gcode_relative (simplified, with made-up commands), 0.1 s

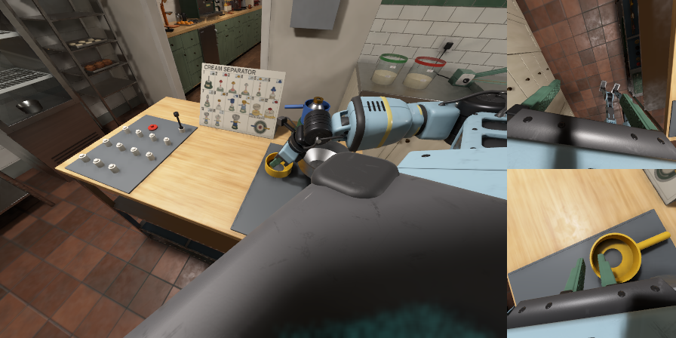R 421 -391 937, 48 15 -87, 32 -95 1, 24. L 473 410 1160, 0 0 -100, 0 -100 0, 110. Base. Head -40 48. Camera 141 -51 1375, 51 -43 -74, -64 -77 0

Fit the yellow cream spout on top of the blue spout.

T1 G91 G1 X-0.4 Y0.9 Z-3.0 A0.2 B-0.2 C0.2 S24.5
